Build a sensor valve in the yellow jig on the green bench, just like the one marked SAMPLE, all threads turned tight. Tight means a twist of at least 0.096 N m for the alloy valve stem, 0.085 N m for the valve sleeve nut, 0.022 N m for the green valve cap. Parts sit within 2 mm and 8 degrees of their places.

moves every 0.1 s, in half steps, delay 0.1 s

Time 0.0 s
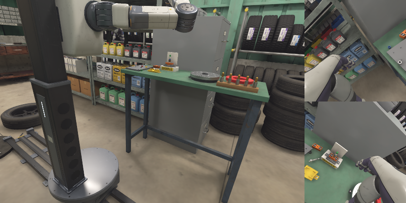C522 R529479536500600500555500584096t515488623i521606624m504606625r487607622l472604602e535475448 L426504616500600500446500416096t515512623i521394624m504394625r487393622l472396602e348506584

hold
B500500497
B500500488
B500500477
B500500465
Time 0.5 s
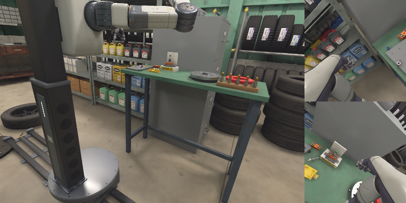C522 R531479532500600500557500582096t515488623i521606624m504606625r487607622l472604602e535475444 L431504615500600500443500418096t515512623i521394624m504394625r487393622l472396602e352506586

B500500453
B500500443
B500500435
B500500428
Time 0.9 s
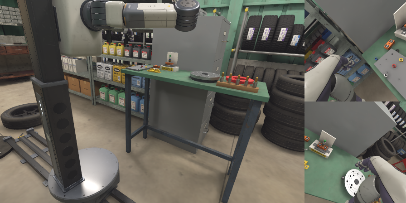C522 R540479513500600500567500574096t515488623i521606624m504606625r487607622l472604602e532475429 L451504609500600500433500426096t515512623i521394624m504394625r487393622l472396602e366506589

B500500423
B500500419
B500500419
B500500419
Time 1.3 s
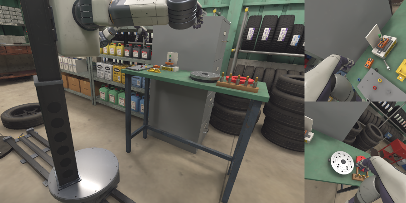C522 R549479475500600500584500554096t515488623i521606624m504606625r487607622l472604602e518475392 L487504589500600500416500445096t515512623i521394624m504394625r487393622l472396602e403506592

B500500421
B500500425
B500500431
B500500440
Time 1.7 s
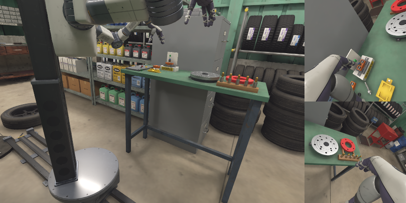C522 R549479440500600500594500535096t515488623i521606624m504606625r487607622l472604602e501475366 L513504566500600500406500465096t515512623i521394624m504394625r487393622l472396602e432506587

B500500449
B500500459
B500500470
B500500481
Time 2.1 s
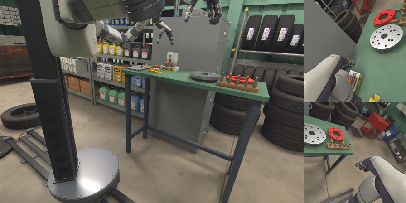C522 R545479421500600500597500523096t515488623i521606624m504606625r487607622l472604602e488475353 L526504550500600500403500477096t515512623i521394624m504394625r487393622l472396602e447506581

hold
hold
hold
hold
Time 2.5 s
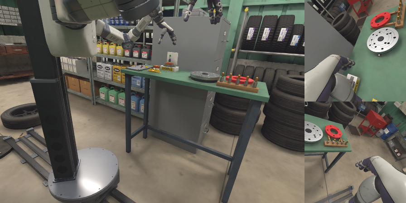C522 R545479419500600500598500522096t515488623i521606624m504606625r487607622l472604602e487475352 L527504548500600500402500478096t515512623i521394624m504394625r487393622l472396602e449506580

hold
hold
Lm500503500
Li498500500m500520498r500513502l500503502
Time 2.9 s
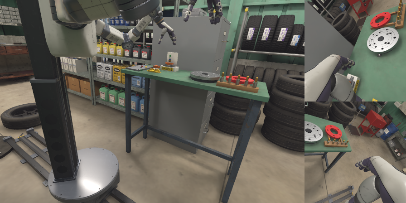C522 R545479419500600500598500522096t515488623i521606624m504606625r487607622l472604602e487475352 L527504548500600500402500478096t515512623i521394624m504394625r487393622l472396602e449506580

Li496500500m500547483r501546492l502524507
Li495500500m502556459r502561468l506556494
Lm502540454r502551450l507561465
Li498500500m502516466r501521456l504539454
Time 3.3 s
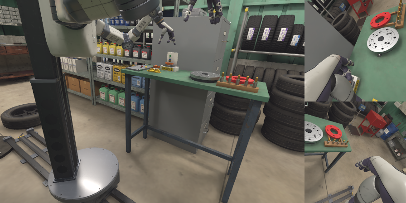C522 R545479419500600500598500522096t515488623i521606624m504606625r487607622l472604602e487475352 L527504548500600500402500478073t515512623i516395624m506453589r489455593l477451597e449506580

Lr501505475l502511464
Ll500500488
Lt500498501i499502501r501500496l501499494
L498508512500496500500t500488501i500511501
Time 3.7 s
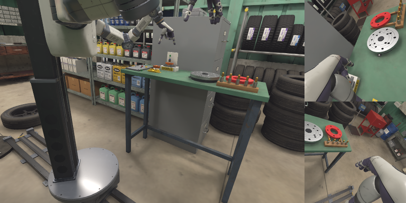C522 R545479419500600500598500522096t515488623i521606624m504606625r487607622l472604602e487475352 L527504548500600500402500478071t515512623i515395624m506456574r490460568l478462562e449506580

L494520529500488500500i500512501
L489538552500480500500t500487501i500512499r500500499
L485550569500474500500i500512489
L482560581500468500500t500497498i501514483
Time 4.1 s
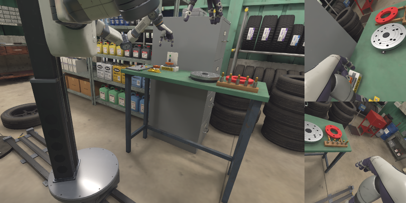C522 R545479419500600500598500522096t515488623i521606624m504606625r487607622l472604602e487475352 L526509554500600500405500470050t515498625i515410625m506456574r490460566l479461559e446508582

L481562587500464500500t500494493i501511484
L482566593500462500500t500490486i500503493
L482568595500464500500t500489484i500503498
L481570597500462500500t500491488i500501499
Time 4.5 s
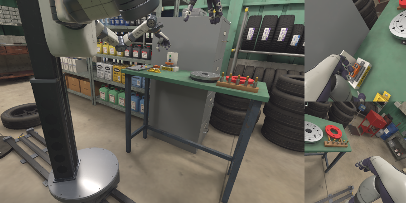C522 R545479419500600500598500522096t515488623i521606624m504606625r487607622l472604602e487475352 L522522573500600500416500446032t516487613i516423608m506456574r490460566l479461559e433513587

L480570595502462500500t500496503i501508497m500500499r500500499l500500499
L478570596502462500500t500501501i500501500m500501500r499500500l500500501
L480570595502462500500t500497498i500503500m500500499l500499500
L480568593500462500500t499503496i499497501m500500501r500500501l500500501e467506508
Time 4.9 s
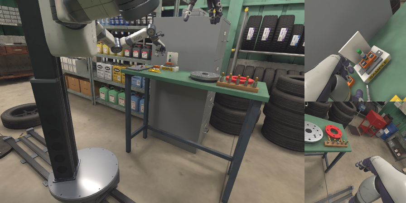C522 R545479419500600500598500522096t515488623i521606624m504606625r487607622l472604602e487475352 L518535592500600500431500427026t516483611i517427607m506457574r490460566l479461560e424516590

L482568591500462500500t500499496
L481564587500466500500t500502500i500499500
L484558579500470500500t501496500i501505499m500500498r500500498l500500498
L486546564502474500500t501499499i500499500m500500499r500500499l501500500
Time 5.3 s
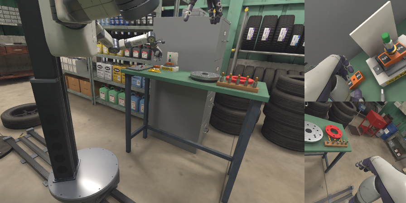C522 R545479419500600500598500522096t515488623i521606624m504606625r487607622l472604602e487475352 L514548608500600499450499414026t516483608i517426607m506456574r490460566l478461560e420517590

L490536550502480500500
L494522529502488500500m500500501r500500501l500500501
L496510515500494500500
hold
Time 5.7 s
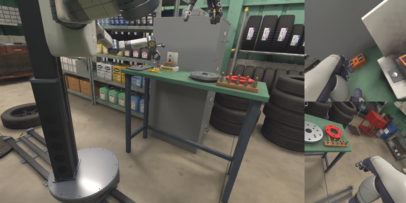C522 R545479419500600500598500522096t515488623i521606624m504606625r487607622l472604602e487475352 L513552615500600500458500409026t516482607i516424607m506456574r490460566l479461560e420518590

L500500500
hold
L504500503
L515498518500502500500
L527494535500504500500
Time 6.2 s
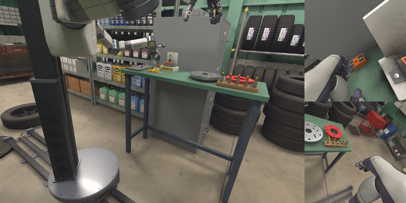C522 R544479419500600500598500522096t515488623i521606624m504606625r487607622l472604602e487475352 L514552616500600500458500409027t517482607i516424607m506456574r490460566l478461560e421518589

L537492552500506500500
L542492557500508500500
L537494552502508500500
L529496539502506500500
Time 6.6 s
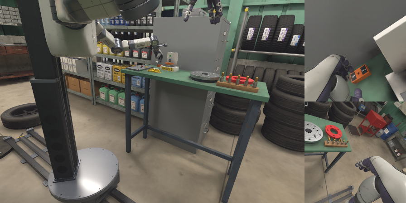C522 R545479419500600500598500522096t515488623i521606624m504606625r487607622l472604602e487475352 L521551626500600500454499411027t517482607i516424607m506456574r490460566l478461560e429516588

L515498522
L505498507
hold
hold
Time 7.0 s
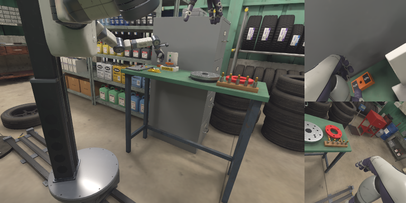C522 R545479419500600500598500522096t515488623i521606624m504606625r487607622l472604602e487475352 L523551629500600500453500412027t517482607i516424607m506456574r490460566l478461560e431515587

L500514502
L500530502
L500538502
L500536500
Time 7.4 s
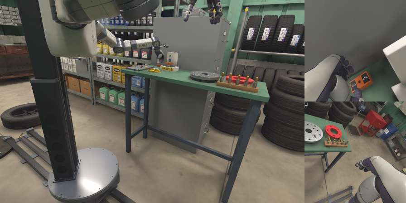C522 R545479419500600500598500522096t515488623i521606624m504606625r487607622l472604602e487475352 L523555629500600500453500412027t517482607i516424607m506456574r490460566l478461560e431516587

L500526500
L500516500
L500506500
hold
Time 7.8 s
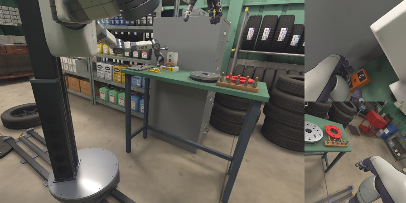C522 R545479419500600500598500522096t515488623i521606624m504606625r487607622l472604602e487475352 L523559629500600500453500412027t517482607i516424607m506456574r490460566l478461560e431517586

hold
hold
Lt500495500i500505501
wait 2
Li501506500
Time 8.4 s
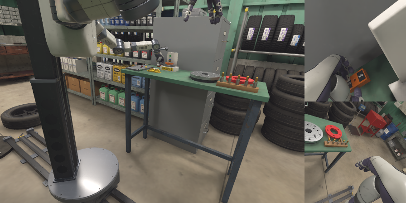C522 R545479419500600500598500522096t515488623i521606624m504606625r487607622l472604602e487475352 L523559629500600500453500412021t517478607i517428608m506456574r490460566l478461560e431517586

Li501506500
Lt500504500i501506500
Li501506500
Li501506500
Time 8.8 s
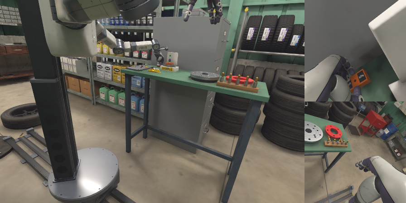C522 R545479419500600500598500522096t515488623i521606624m504606625r487607622l472604602e487475352 L523559629500600500453500412018t517478607i518434608m506456574r490460566l478461560e431517586

Li501506500
Li500501499
Lt500496499i500502498m500500499r500500499l501500499
Lt500493498i500505496m500500497r500500497l501500497
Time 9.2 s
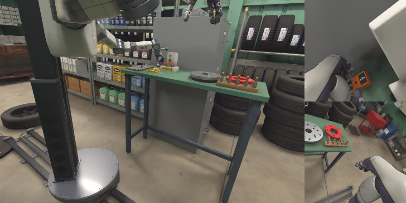C522 R545479419500600500598500522096t515488623i521606624m504606625r487607622l472604602e487475352 L523559629500600500453500412019t516481607i518439609m506456574r490460566l478461560e431517586

Lt500491498i501507496
Lm500500497r500500497l501500497
Lt500495498i502509496m500500497r500500497l501500497
Lm500500497r500500497
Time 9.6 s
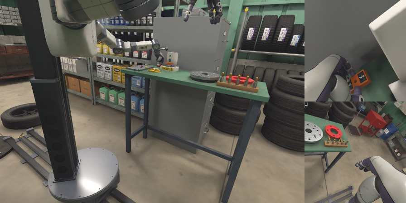C522 R544479419500600500598500522096t515488623i521606624m504606625r487607622l472604602e487475352 L523558629500600500453500412015t517477607i518436609m506456571r490460563l479461557e431517586

L500496502m500500497r500500497l500500498
L500484502m500500497r500500497l500500498
L499470494
L495460480m500500497r500499498l500499498
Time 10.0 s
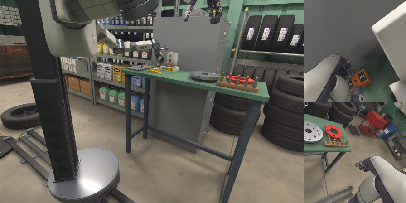C522 R545479419500600500598500522096t515488623i521606624m504606625r487607622l472604602e487475352 L523558629500600500453500412015t517476607i518436609m506456567r490460560l479461554e431517586

L490458457498502502500e485490512
L481468432497502504500t499497497m500500497r499499498
L476476408495502507500
L472482393493504507500m500499498r500499499l500499499
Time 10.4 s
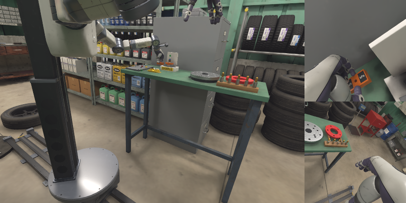C522 R545479419500600500598500522096t515488623i521606624m504606625r487607622l472604602e487475352 L520550620498600499452499412015t517476607i518436609m506456564r490459557l479460552e427516588

L471482387493504509500
L468482383493504509500
L468482381493504509500r499498499l500499499
L468484381493504509500
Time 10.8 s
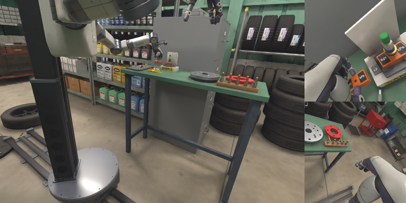C522 R545479419500600500598500522096t515488623i521606624m504606625r487607622l472604602e487475352 L515547601494600496451494413016t517477607i518436609m506455562r490459557l478459551e425518588

L468486383493504509500e512514486
L471488387495504509500e518514484
L475498402495504509500e518514484
L481512420
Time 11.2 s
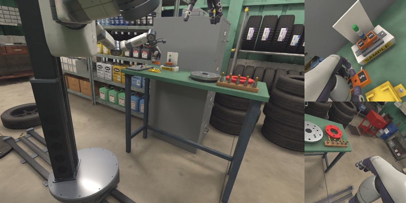C522 R545479419500600500598500522096t515488623i521606624m504606625r487607622l472604602e487475352 L508544577488599493449488415016t517477607i518436609m506455562r490457556l478458550e428522585

L487528449497502504500
L492540473
L497538490
hold
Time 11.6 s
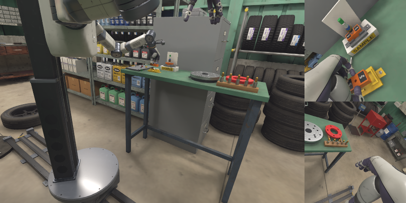C522 R545479419500600500598500522096t515488623i521606624m504606625r487607622l472604602e487475352 L506548568486599492448486416016t517477607i518436609m506455562r490457556l478458550e428525583

hold
hold
hold
L503504504498498500500
L505508505496498501500
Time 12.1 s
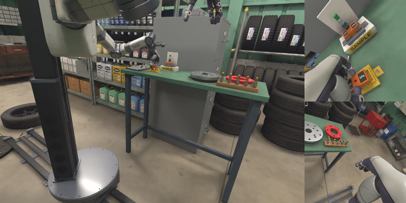C522 R545479419500600500598500522096t515488623i521606624m504606625r487607622l472604602e487475352 L506551568486599491448485416016t517477607i518436609m506455562r490457556l478458550e427526582

L505512505496498501500
L502512502
L502508500
L504504497498500498500
